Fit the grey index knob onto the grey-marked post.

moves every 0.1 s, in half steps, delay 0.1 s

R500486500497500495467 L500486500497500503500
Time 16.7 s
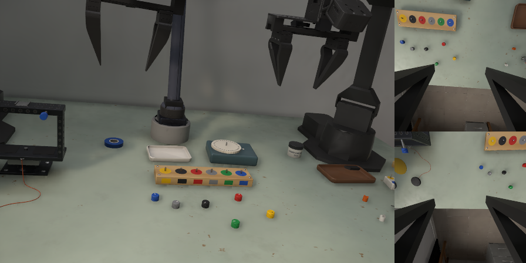C520 R474529390499600501598501518066 L548532407501600501599499517066

R510500502499500496500
R523522508499498496500
R542552513501496496500
R560580515503492497500
R568594515503490495500
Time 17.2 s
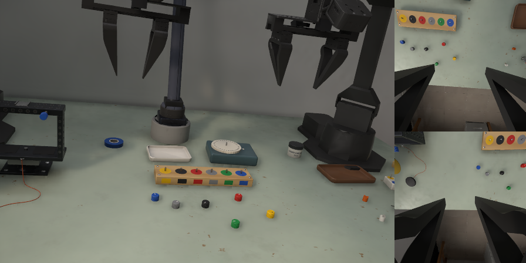C520 R479535391500600501598500519033 L548532407501600501599499517066

R569600513503490495500
R569602513503490495500
R567604512503490495500
R565606514503490495500
R562606515503490495500
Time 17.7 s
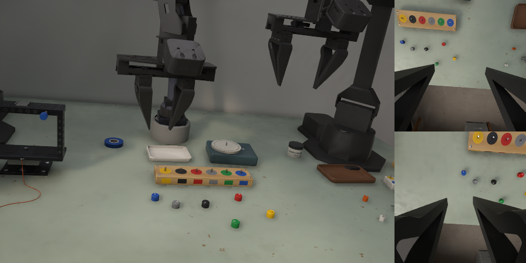C520 R492557394502600504597497525033 L548532407501600501599499517066

R554600513501492494500
R543590511501492494500
R529570507501494494500
R516548502
R509526498
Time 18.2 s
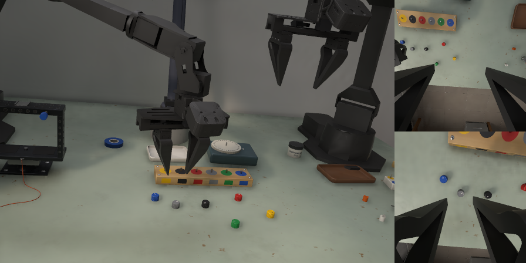C520 R499574396503600506595495530033 L548532407501600501599499517066

hold
hold
hold
hold
R503514488
R505532481
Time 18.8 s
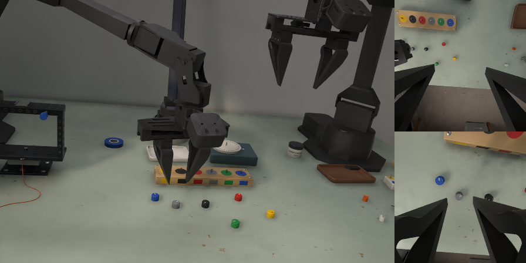C520 R500577395504600506595494530033 L548532407501600501599499517066

R504546476
R503544480
R503532488
R503520497
hold
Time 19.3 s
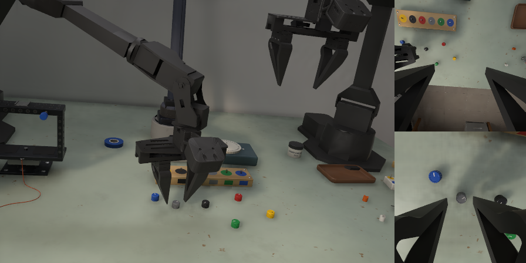C520 R500586392504600506595495530033 L548532407501600501599499517066

hold
hold
hold
R507484498499500496492
R507476496497500495467
R507474496
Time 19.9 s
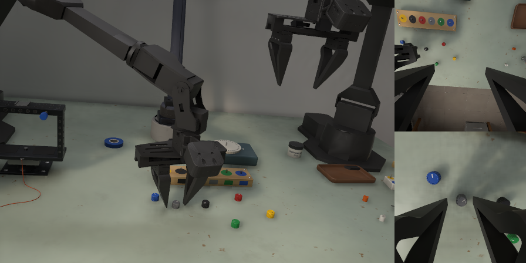C520 R500587393504600506595494530028 L548532407501600501599499517066

hold
hold
R509468496498500493500
R518442502496500491500
R530412512
R551404533498500493500
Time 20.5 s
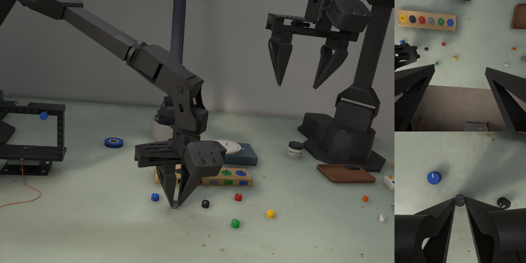C520 R500587393503600507595495530013 L548532407501600501599499517066

R572410559499500496500
R586432579
R589462590
R582480584500498498500
R571488571500498498500
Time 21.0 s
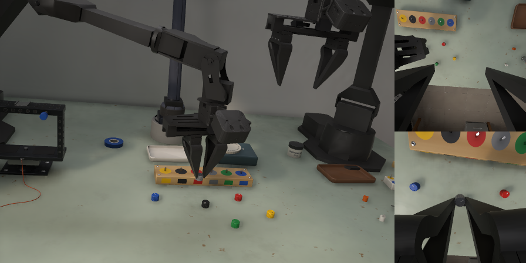C520 R513576405503600507596495529013 L548532407501600501599499517066

R550494547
R533496525
R520492509
hold
hold
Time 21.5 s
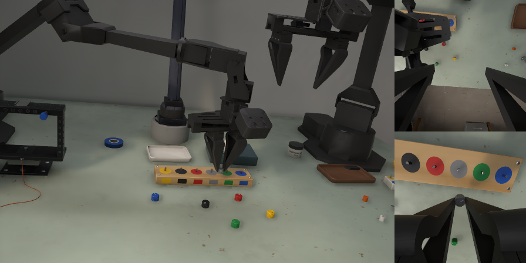C520 R520578413502600507595496530013 L548532407501600501599499517066

hold
R509468506498482491500
R507456512497460487500
R505452520498432485500
R504450524496416484500
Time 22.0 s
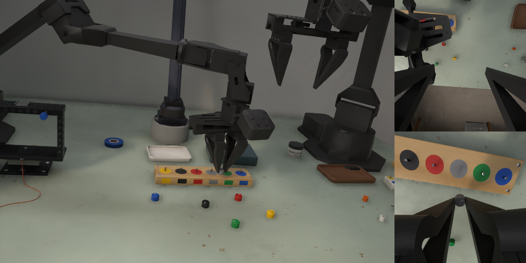C520 R520579414502600507591495541013 L548532407501600501599499517066

R504446526496408483500
R504452526496406483500
R502454525496406483500
R500454525496406483500
R500454527496404483500
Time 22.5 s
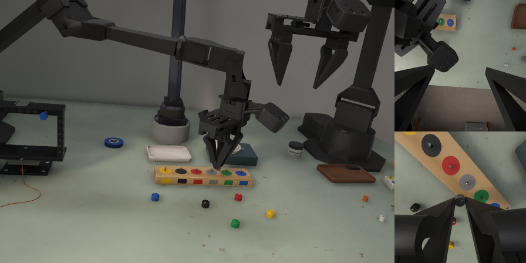C520 R519578418502600509545491589013 L548532407501600501599499517066

R502454527496406483500
R502456525498416483500
R503458521498428485500
R503460513497448487500
R505460505497466487500
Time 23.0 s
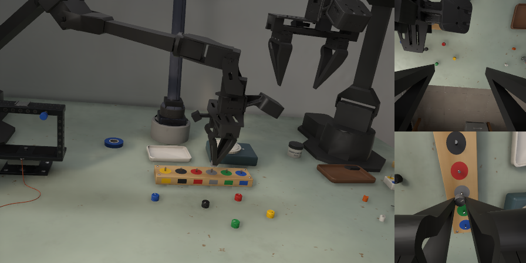C520 R518578423502600510485491598013 L548532407501600501599499517066

hold
hold
hold
R505474497498502493500
R503492495499504498500
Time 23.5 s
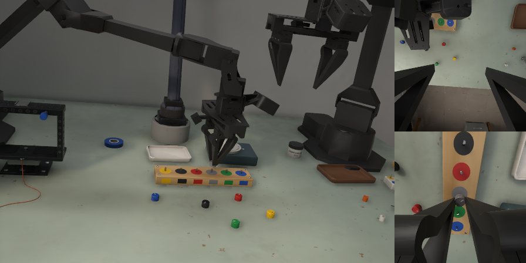C520 R518579423502600510475491596013 L548532407501600501599499517066

R503498495498504500500
R503502495
R503504495
R505500497
R503498495500502500500
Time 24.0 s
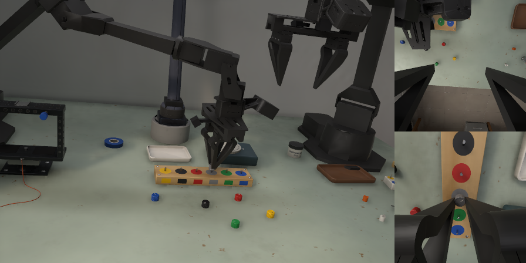C520 R518581423501600509476491597013 L548532407501600501599499517066

hold
hold
hold
R499500496498500500500
R493508494498500501500
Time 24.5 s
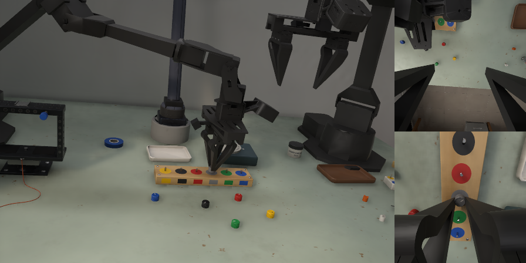C520 R518582423500600510477491597013 L548532407501600501599499517066

R491516494497500503500
R489518493499500506500
R487518493499500506500
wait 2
R495502495500500502500
R499488498500500498518
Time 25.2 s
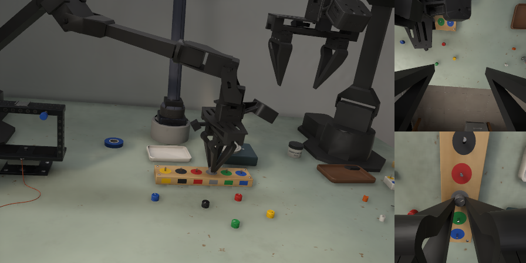C520 R518582423500600508476492597013 L548532407501600501599499517066

R500486498
hold
R504482499499500496500
R504470499
R504418499498500491500
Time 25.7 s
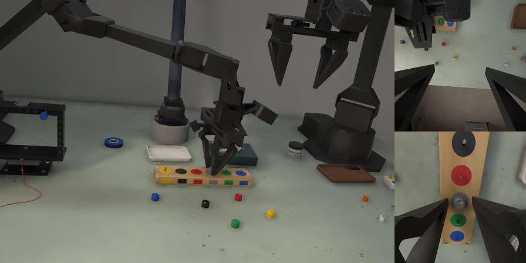C520 R517583423500600509476491597031 L548532407501600501599499517066

R502362500497502489535
R494334500
R485336502497500487500
R480374505
R482410506
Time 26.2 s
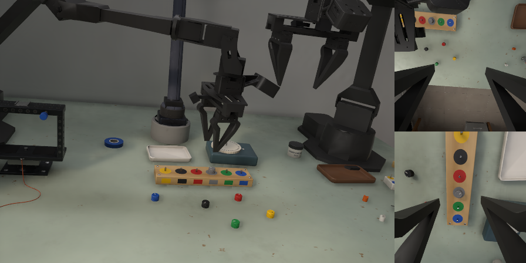C520 R514566423500600508477492597062 L548532407501600501599499517066

hold
hold
hold
hold
hold
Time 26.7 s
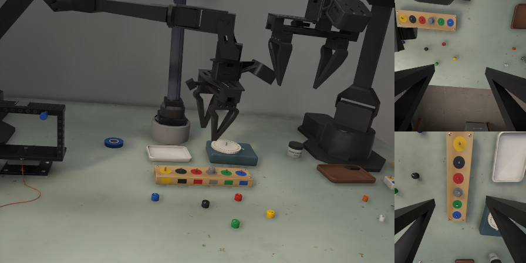C520 R513563423500600508477492597066 L548532407501600501599499517066

hold
hold
hold
hold
hold
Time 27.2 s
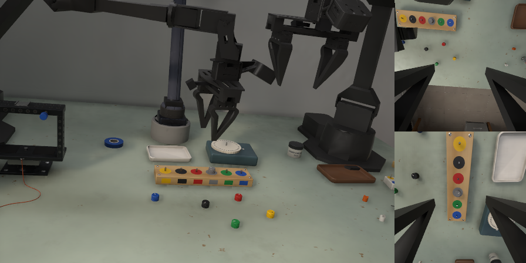C520 R513563423500600508477492597066 L548532407501600501599499517066

done
